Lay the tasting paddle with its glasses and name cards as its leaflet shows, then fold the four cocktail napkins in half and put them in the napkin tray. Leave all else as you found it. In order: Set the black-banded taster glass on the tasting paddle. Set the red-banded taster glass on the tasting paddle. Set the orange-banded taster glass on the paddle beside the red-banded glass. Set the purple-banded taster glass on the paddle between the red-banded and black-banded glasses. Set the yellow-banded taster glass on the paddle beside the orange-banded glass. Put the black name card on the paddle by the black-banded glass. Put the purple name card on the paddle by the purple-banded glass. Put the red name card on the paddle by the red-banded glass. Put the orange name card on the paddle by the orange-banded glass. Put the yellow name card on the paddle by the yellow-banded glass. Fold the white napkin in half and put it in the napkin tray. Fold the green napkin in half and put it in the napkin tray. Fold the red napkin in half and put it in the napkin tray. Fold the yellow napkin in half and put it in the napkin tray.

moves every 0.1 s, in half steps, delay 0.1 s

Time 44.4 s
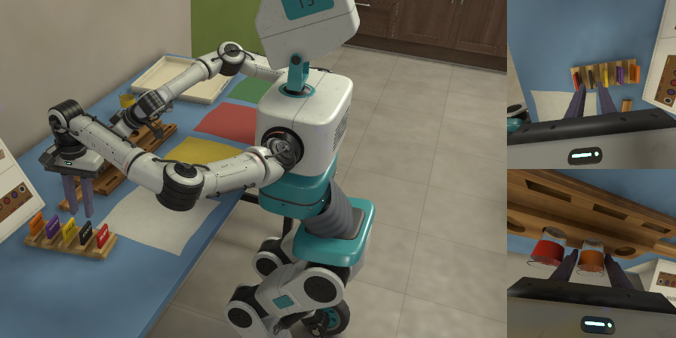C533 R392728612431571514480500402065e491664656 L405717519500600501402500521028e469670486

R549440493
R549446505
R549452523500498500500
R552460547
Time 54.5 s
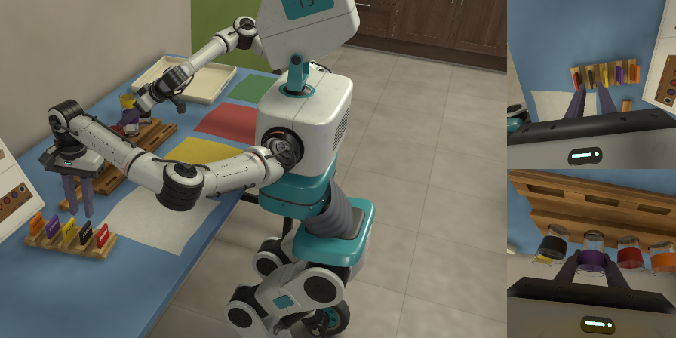C533 R406726652434571525464500407054e501659687 L405717519500600501402500521028e469670486

R500510500
R500510500502500501500
R500510500
R500512500
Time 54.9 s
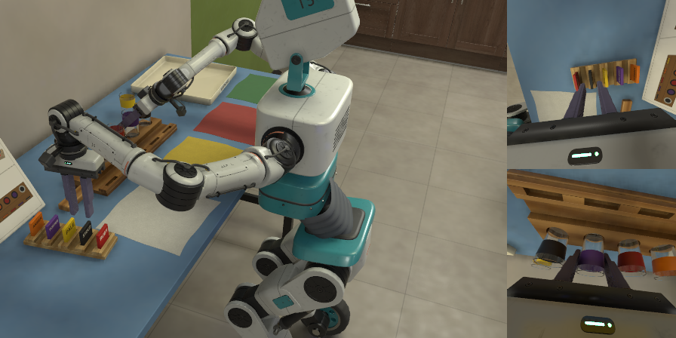C533 R406728652434571526464500407054e501660687 L405717520500600501402500521028e469670486

R500512500
R501510498
R503506499
hold
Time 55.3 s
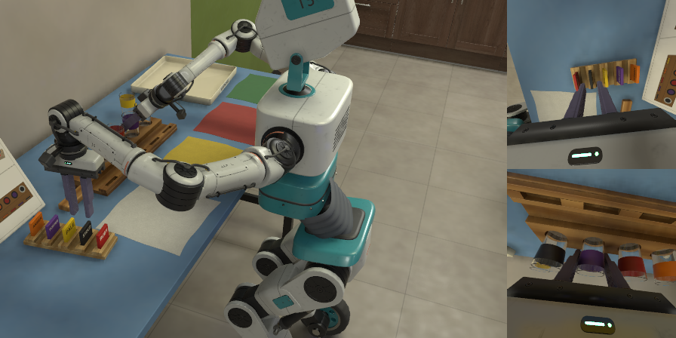C533 R405730652434570526464500407054e500661687 L405717520500600501402500521028e469670486

hold
R500502500
R500502500500500500511
hold
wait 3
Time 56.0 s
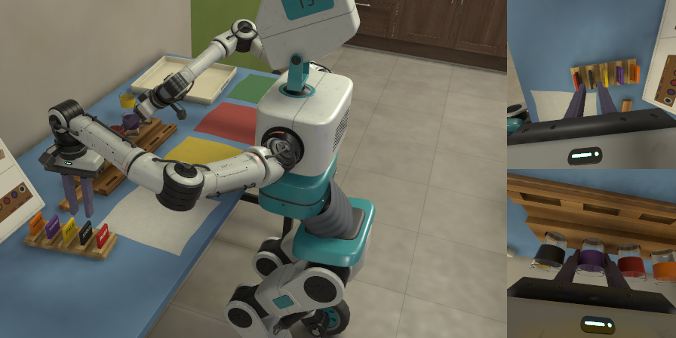C533 R406730652434570526464500407059e500661687 L405717519500600501402500521028e469670486

hold
R500500500
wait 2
R513482494
R527464488
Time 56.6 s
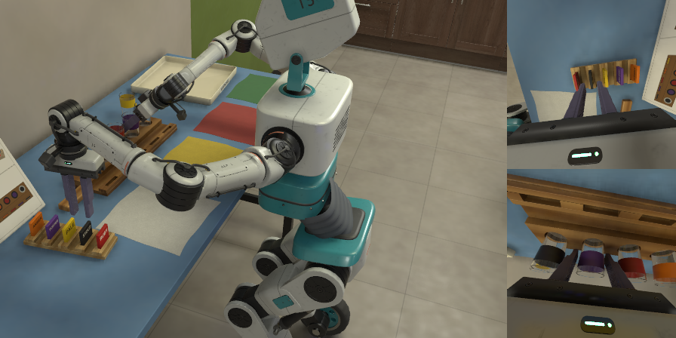C533 R406730652434570526464500407065e501660687 L405717519500600501402500521028e469670486

R536450487
R538444487498500499500
R528448492498498499500
R515458501500496500500
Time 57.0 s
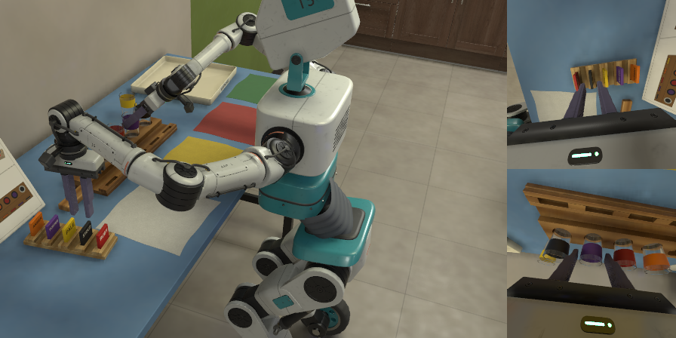C533 R413721649434570525464500407065e504655688 L405717519500600501402500521028e469670486

R507466523502490501500
R505466544501486503500
R507472563501484504500e553494562
R505476575501484504500
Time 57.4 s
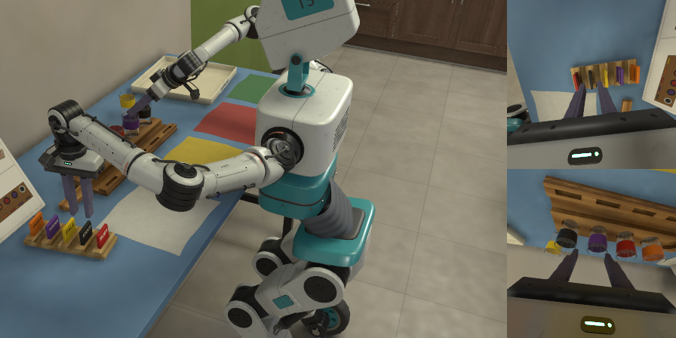C533 R415712656431569520472500404065e514651699 L405717520500600501402500521028e469670486

R504482577501484504500
R502490572501484504519
R495496566501484503500
R488500561501486503500
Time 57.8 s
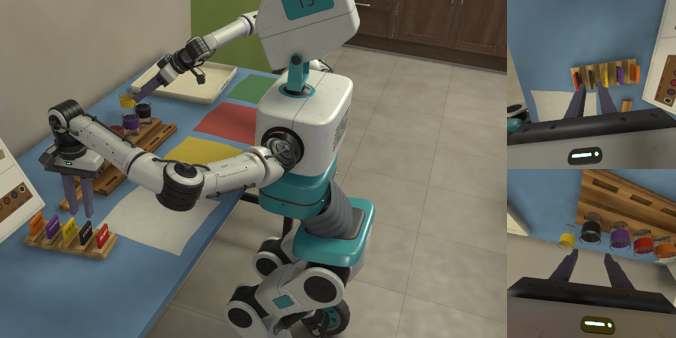C533 R416708672426567511484500401065e525655711 L405717520500600501402500521028e469670486

R482502561501486504500
R476504561501486504500
R472508558501486504500
R472510552501486504500
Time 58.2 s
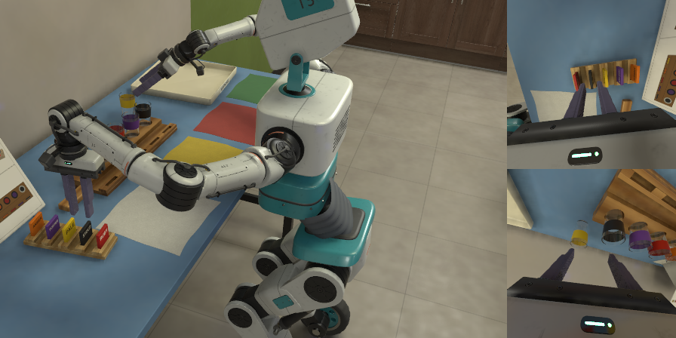C533 R412709685424565503495500400084e530661717 L405717520500600501402500521028e469670486

R476510542499490502500
R481508532499494502500
R489504515501496503500
hold
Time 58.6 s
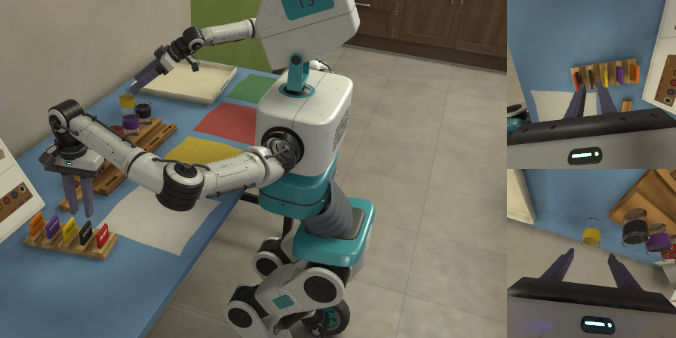C533 R407711693423563498503500400084e530665719 L405717519500600501402500521028e469670486

hold
hold
hold
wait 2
R492514499
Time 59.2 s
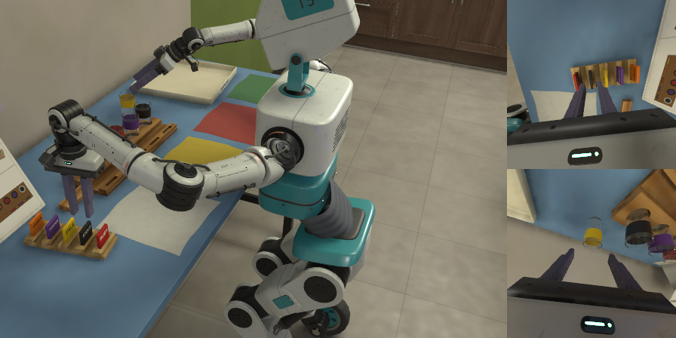C533 R407711693422563498503500400084e530665719 L405717519500600501402500521028e469670486

R481530500
R473542499e474512489
R466544500e469514486
R463544498e466516482
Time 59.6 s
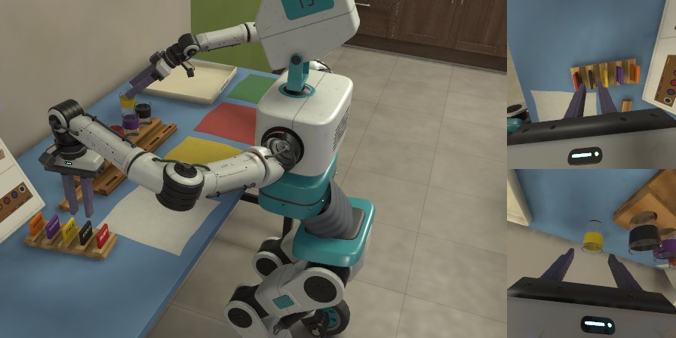C533 R401719693422563498503500400084e525668716 L405717520500600501402500521028e469670486

R463542498
R469530498
R477520499
R487508500
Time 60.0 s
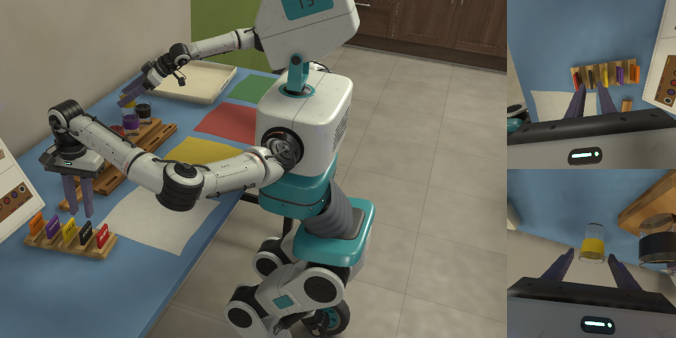C533 R394726693423563498503500400084e518671713 L405717519500600501402500521028e469670486

hold
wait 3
R500500500500500500460
R500500500500500500460
R500500500500500500460
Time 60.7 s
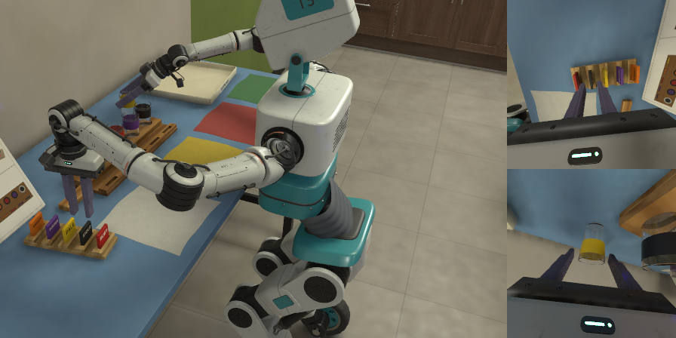C533 R394726693422563498503500400084e518672713 L405717519500600501402500521028e469670486

hold
R500500500500500500460
R500500500498500499460
R500500500500500500490
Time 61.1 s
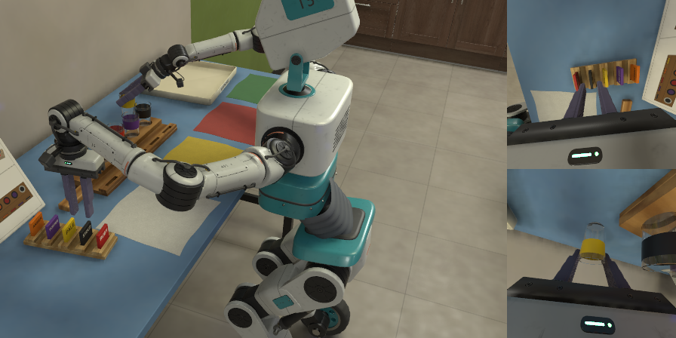C533 R394726693422563498503500400055e518672713 L405717519500600501402500521028e469670486

R500500500500500500490
R500500500500500500490
hold
hold
hold
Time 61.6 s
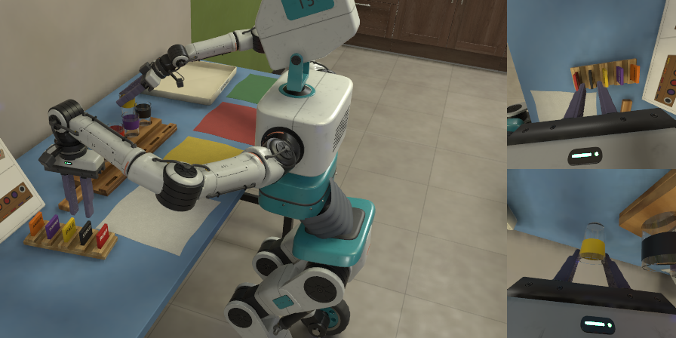C533 R394726693422563498503500400055e518672713 L405717519500600501402500521028e469670486

hold
R503480499
R503458497
R504438495
R506434494
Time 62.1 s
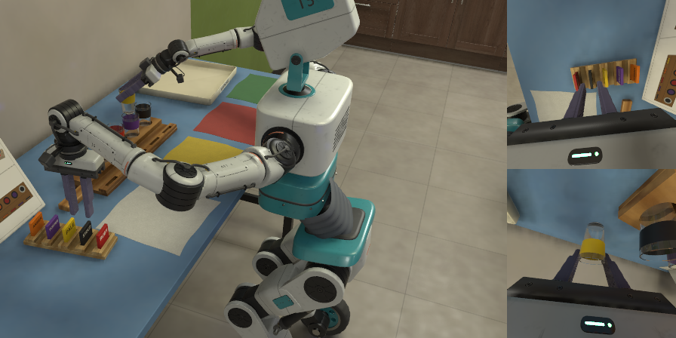C533 R394719692422563498503500400055e519669713 L405717519500600501402500521028e469670486

R510434489500498500500
R510440482
R508444469500496500500
R507448452500494500500
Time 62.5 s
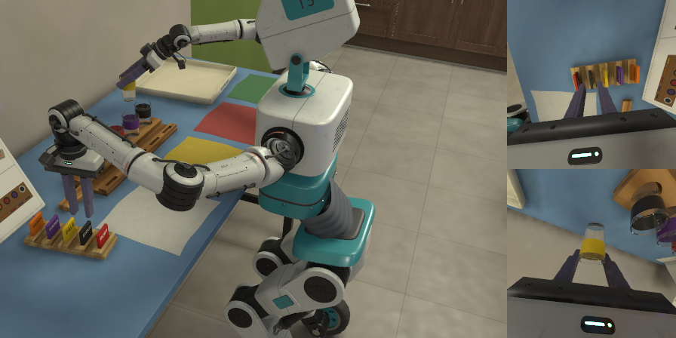C533 R396705688422563496505500400055e521663712 L405717520500600501402500521028e469670486

R508458437
R506464430500496500500
R504478430500492500500e490476480
R500490435500490500500
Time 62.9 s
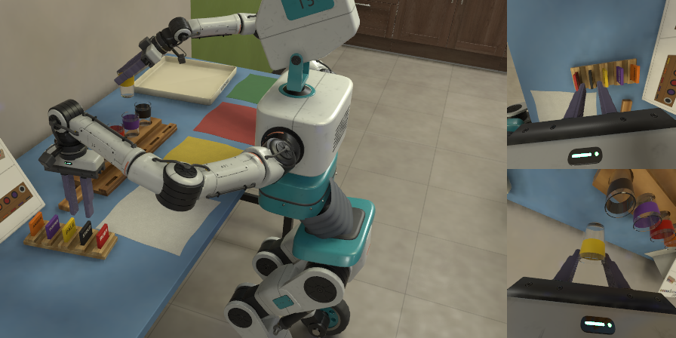C533 R398698676423563494508500400055e520659709 L405717519500600501402500521028e469670486

R498498434499490502500
R498498430499490502500
R496498429500490500500
R497498427500490500500
